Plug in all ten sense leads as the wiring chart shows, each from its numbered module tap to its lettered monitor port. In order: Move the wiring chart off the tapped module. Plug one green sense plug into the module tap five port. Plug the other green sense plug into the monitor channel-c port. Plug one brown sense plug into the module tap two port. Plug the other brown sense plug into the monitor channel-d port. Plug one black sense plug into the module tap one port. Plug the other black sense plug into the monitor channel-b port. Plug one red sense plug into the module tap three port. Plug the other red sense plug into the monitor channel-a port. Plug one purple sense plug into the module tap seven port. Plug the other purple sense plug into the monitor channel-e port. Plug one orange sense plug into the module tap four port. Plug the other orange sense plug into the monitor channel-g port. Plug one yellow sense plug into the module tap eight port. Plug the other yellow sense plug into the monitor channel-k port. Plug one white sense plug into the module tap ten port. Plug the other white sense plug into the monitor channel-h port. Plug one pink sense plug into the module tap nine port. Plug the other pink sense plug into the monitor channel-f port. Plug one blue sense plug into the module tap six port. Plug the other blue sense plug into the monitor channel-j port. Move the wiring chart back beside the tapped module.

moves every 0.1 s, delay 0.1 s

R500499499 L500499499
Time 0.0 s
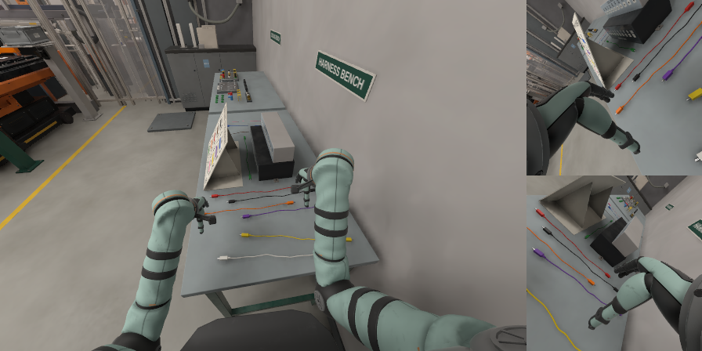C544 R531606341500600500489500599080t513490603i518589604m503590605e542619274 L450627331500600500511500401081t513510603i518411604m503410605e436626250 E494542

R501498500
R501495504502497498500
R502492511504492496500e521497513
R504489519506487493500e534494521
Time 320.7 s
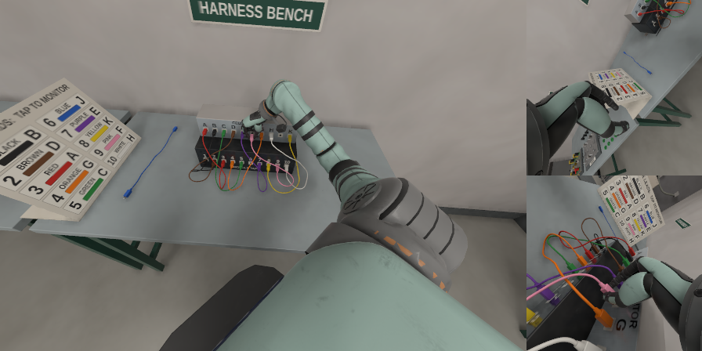C551 R494605378501598519400500506002t512529604i513549605m505537553e565595328 L361555261475597502496501400015t513480604i513441605m505464562e382535169 E459548

R501498499501501500500
R500499501501506500500
R500500502501510500500
R500500502501507500500
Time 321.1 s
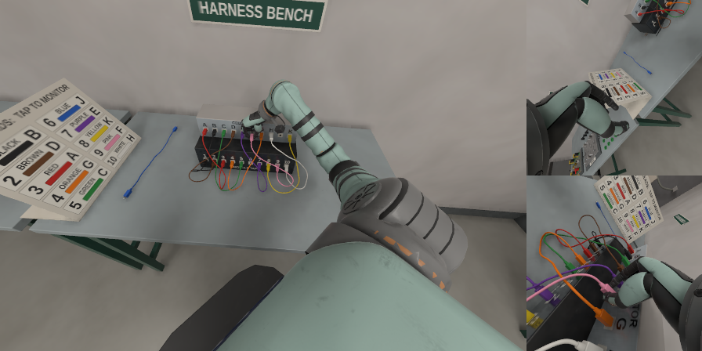C551 R494605379503598520401500515002t512529604i513549605m505537555e565596328 L361555261475597502496501400015t513480604i513441605m505464562e382535169 E459548

R501499502
R502499504
R502499505
hold
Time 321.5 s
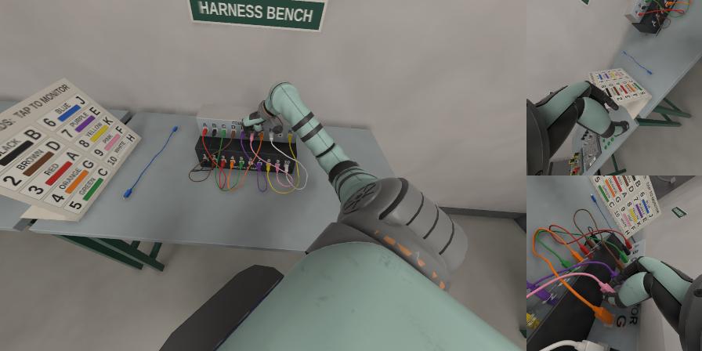C551 R494605381503598521401500516002t513529604i514549605m505537555e564596328 L361555261475597502496501400015t513480604i513441605m505464562e382535169 E459548

Rt500507498i501493498
R502499501t500509498i501492498m500501499
Rt500510497i501490497
Rt501514496i502486495
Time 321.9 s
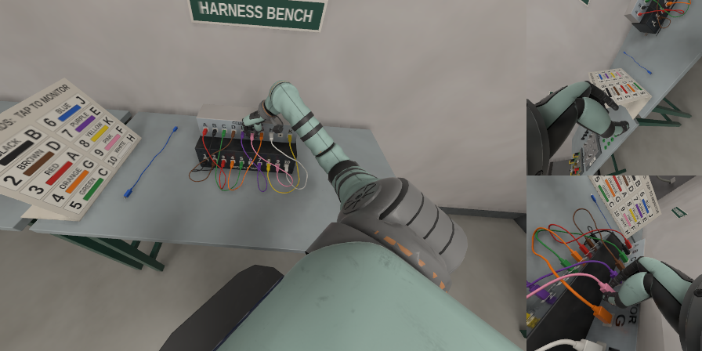C551 R494605381503598521401500516002t513529604i514549605m505538554e564596328 L361555261475597502496501400015t513480604i513441605m505464562e382536170 E459548

R502499503t502523490i504477489
R502500505t504531485i506471483
R503500506t504531484
R504500507t504531484i506471483m500500499
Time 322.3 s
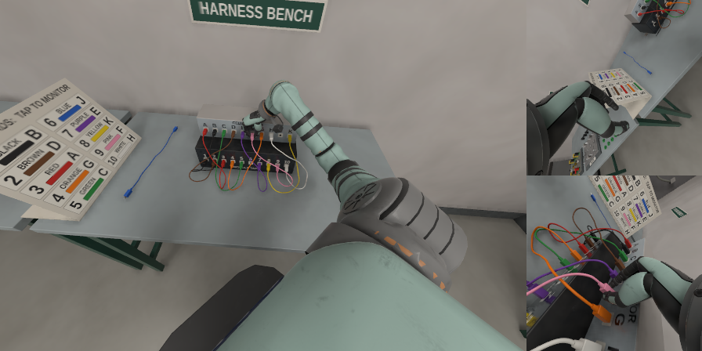C551 R494606382503598521401500516000t513530604i514548605m505538554e564596329 L361555261475597502496501400015t513480604i513441605m505464562e382536170 E459548

R504500508e495501501
R504501508
R505501508
R505501507
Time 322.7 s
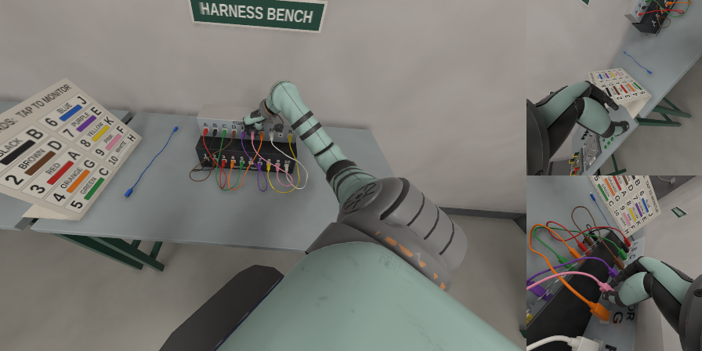C551 R495606384503598521401500516000t514530604i514548605m505538553e563596330 L361555261475597502496501400015t513480604i513441605m505464562e383536171 E459548

R505500506
R504500507
hold
R504502507
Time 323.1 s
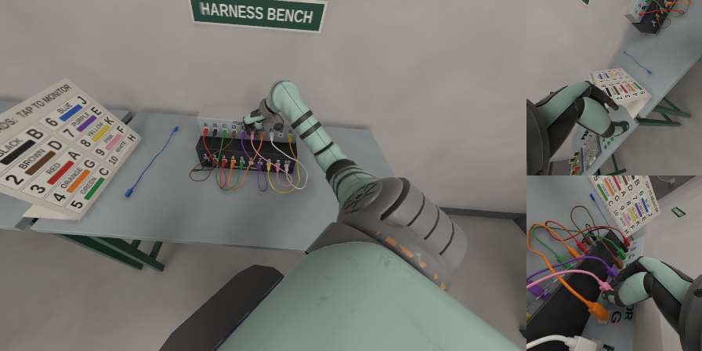C551 R495606385503598521401499516000t515530604i514548605m505538553e563596330 L361555261475597502496501400015t513480604i513441605m505464562e383536171 E459548

hold
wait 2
R503500503t501517493i503484493
R501499500t499500500i500499500
R501499500t500499500i499501500
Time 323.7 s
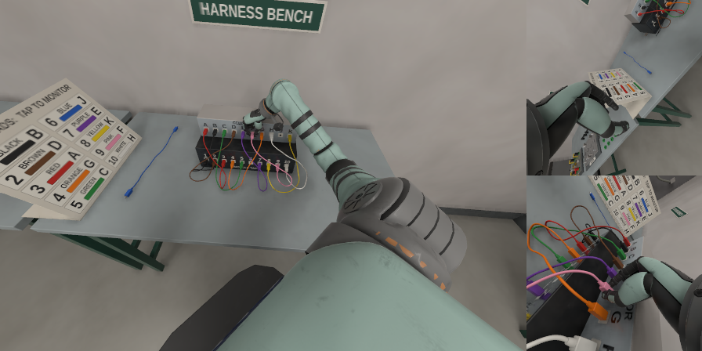C551 R494605384503598521401500516002t515529604i517549606m505538552e563596329 L361555261475597502496501400015t513480604i513441605m505464562e382536170 E459548

R501499499t499499500i496502500
Rt500498500i499501500
R501497499i499502499
R501484496t499491499i499508499m500499504
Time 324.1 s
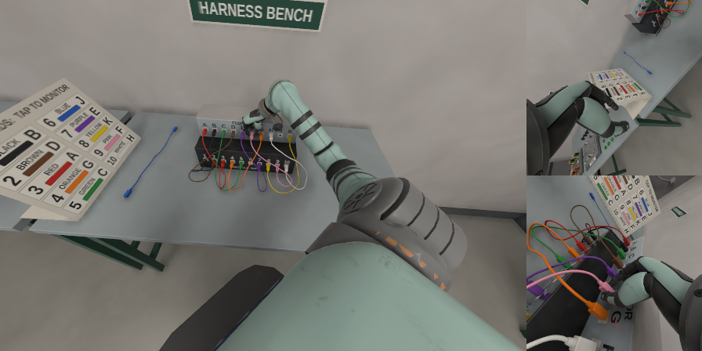C551 R494604383503598521401500516005t515527604i514552605m505538553e563596329 L361555261475597502496501400015t513480604i513441605m505464562e382535169 E459548

R502468491500499500500t498492500i498509499
R505454484500498500500t498494500i499506500m500499508e509476513
R508445476501497500500e513469514
R510442471501497500500m500500505e518462513
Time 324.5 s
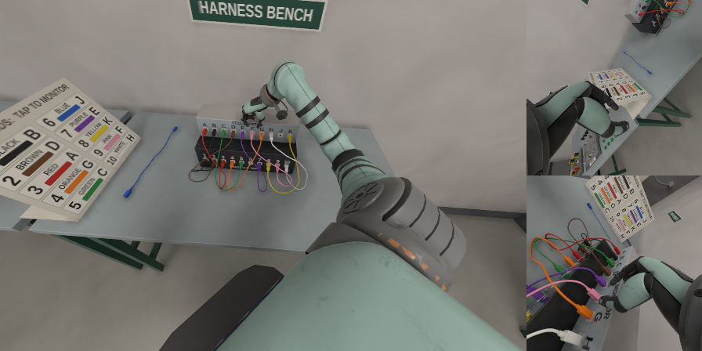C551 R497583375503597523401500513015t513520604i513559605m505536560e568585334 L361555261475597502496501400015t513480604i513441605m505464562e382535169 E459548

R510441470501497500500i500499500m500500502e518457511
R510443470501496500500e516455509
R510447472500496500500m500500501e514457506
R508460479500497500500e510466503
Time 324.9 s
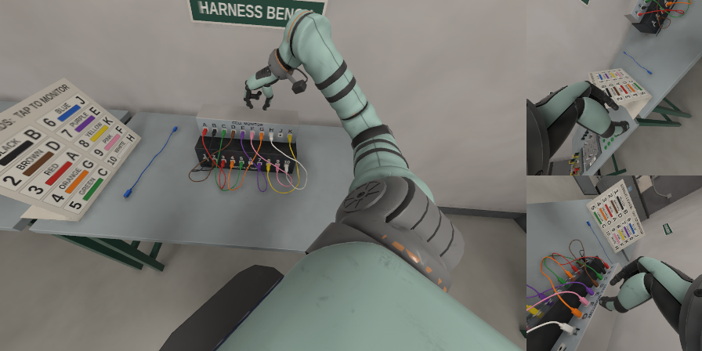C551 R500562364502597525400500509015t513520604i513559605m505536562e575566338 L361555261475597502496501400015t513480604i513441605m505464562e382535169 E459548

R506472486500498500500e506477501
R504484492
R502492496
hold
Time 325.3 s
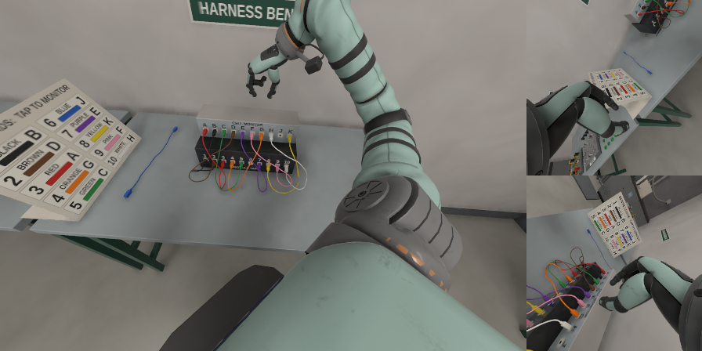C551 R501555360502597525400500507015t513520604i513559605m505536562e577559338 L361555261475597502496501400015t513480604i513441605m505464562e382536169 E459548

hold
hold
B500500498
B500500492
B500499484
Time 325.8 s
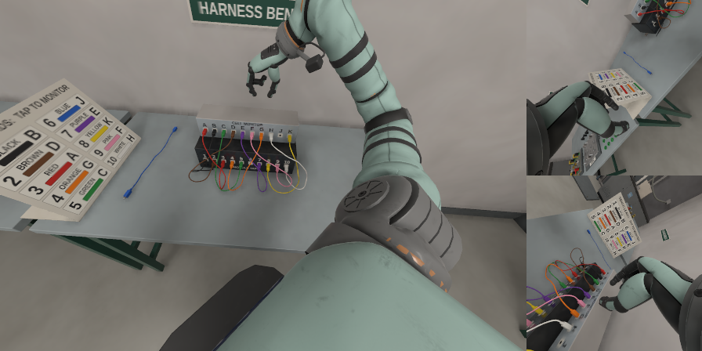C551 R501555360502597525400500507015t513520604i513559605m505536562e578559337 L361555261475597502496501400015t513480604i513441605m505464562e382535170 E459548

B500499476
B500499468
B500498459
B500498452
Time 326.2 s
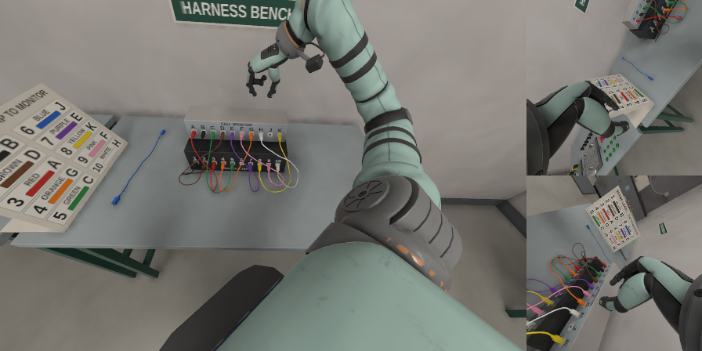C551 R502555360502597525400500507015t513520604i513559605m505536562e577559338 L361555261475597502496501400015t513480604i513441605m505464562e382536169 E459548

B500498446
B501497440
B501497434
B500497430
